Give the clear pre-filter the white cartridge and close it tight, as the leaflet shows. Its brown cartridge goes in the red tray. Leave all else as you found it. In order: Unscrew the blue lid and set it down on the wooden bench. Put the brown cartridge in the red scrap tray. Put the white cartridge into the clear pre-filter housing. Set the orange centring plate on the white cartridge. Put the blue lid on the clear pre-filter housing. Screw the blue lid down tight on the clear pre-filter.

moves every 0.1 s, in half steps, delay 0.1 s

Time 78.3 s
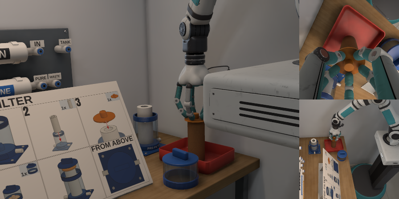C512 R532561506500600500409500458036t500475647i525492647m516521647r484521647l475492647e555421444

Rt500505500i496501500m498497500r502497500l504501500
Rt500508500i493502500m496495500r504494500l507502500
Rt500510500i490503500m494492500r506492500l509503500
Rt500505500i490504500m493491500r506491500l510503500
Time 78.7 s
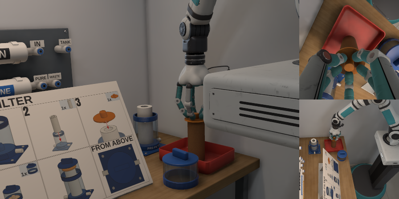C512 R532561506500600500409500458025t500481647i520493647m513517647r487517647l480493647e555421444

Rt500505500i495502500m497496500r503496500l505502500
Rt500501499i499501499
Rt500505497i494502496m497495496r504495496l505502496
Rt500508496i490503494m493491494r507491494l510503494
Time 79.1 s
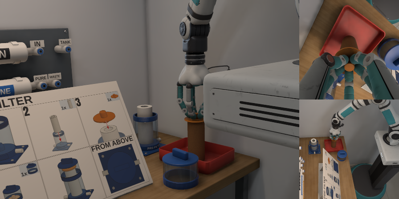C512 R532561506500600500409500458017t500484647i516495647m510514648r490513648l485495648e555421444

Rt500510495i487504493m492489492r508489492l512504493
hold
hold
R502478498
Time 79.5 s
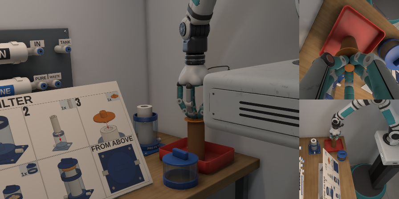C512 R532561506500600500409500458015t500485647i515495646m509513646r491513647l486495646e555421444

R498456502
R481446517
R457448535
R440458548
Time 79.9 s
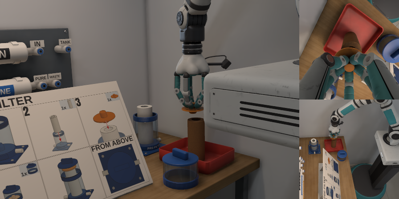C512 R529552509500600500409500458015t500485647i515495646m509513646r491513647l486495646e555419441

R432466557
R429472561
R429478561
R427488561
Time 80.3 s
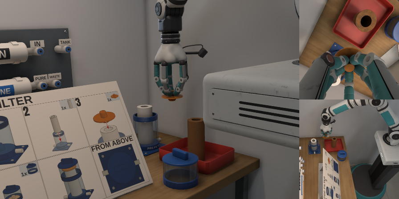C512 R513546522500600500409500458015t500485647i515495646m509513646r491513647l486495646e549424445

R427496563
R430512559
R440526550
R462534531
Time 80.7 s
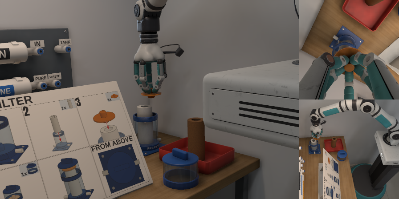C512 R497547535501600499409500458015t500485647i515495646m509513646r491513647l486495646e541438453

R483534515
R498520504
R502504500
hold
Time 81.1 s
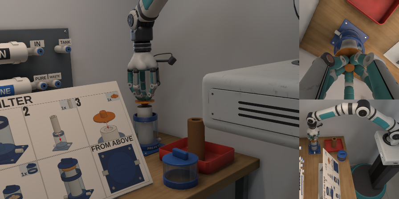C512 R493553539500600500409500458015t500485647i515495646m509513646r491513647l486495646e537447457

hold
hold
R502502498
R502506498
R502508498
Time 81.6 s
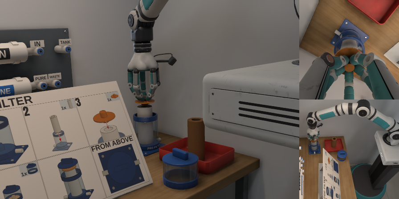C512 R493553539500600500409500458015t500485647i515495646m509513646r491513647l486495646e537447457

R502508498
R502510498i489504494m494490494
R502510498
R502508498
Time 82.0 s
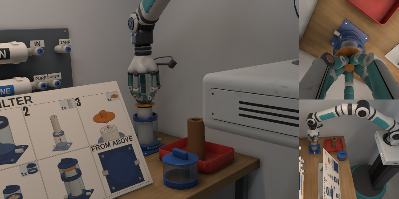C512 R493556539500600500409500458015t500485647i515495646m509513646r491513647l486495646e537448458

R502506498
hold
hold
Rt500507496i491503495m495492495r506492495l508503495
R502500498500498500500t500502499i497501499m498497499r502497499l503501499
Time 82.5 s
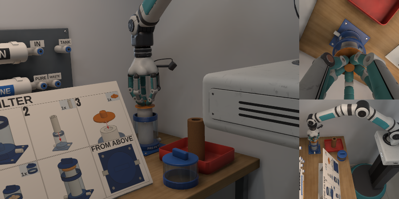C512 R493557539500600500409500458015t500485647i515495646m509513646r491513647l486495646e537449458

Rt500499500i501500500m500501500r500501500l499500500
R502500498500498500500
R502500498500496500500t500499500m501500500r500501500
R502498500i501500500m501500500r499501500l499500500
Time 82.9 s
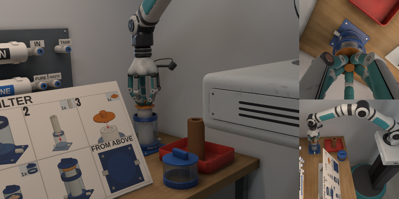C512 R493557539500600500410500457018t500484647i516495647m510514647r490514647l484495647e537449458

R502486498t500497500i503499500m502502500r498502500l497499500
R502472496t500493499i507498499m504506499r496506499l493498499
R505462486500496500500t500491500i509497500m506508500r495507500l491497500
R510464473500492500500t500489500i511497500m506509500r494509500l489497500
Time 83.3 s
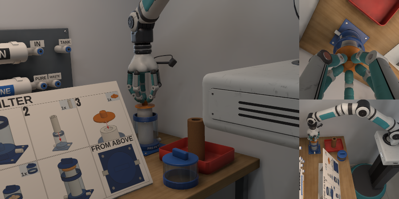C512 R493553538500600500410500455027t500479646i520493646m513517646r487517646l480493646e537447457

R518474451500488500500t500489500i511496500m507509500r493509500l489497500
R523486435500484500500t500489500i511496500m507509500r493509500l489497500
R525494428500482500500t500489500i511496500m507510500r493510500l489496500
R525500428498480500500t500489500i511497500m507510500r493510500l489496500
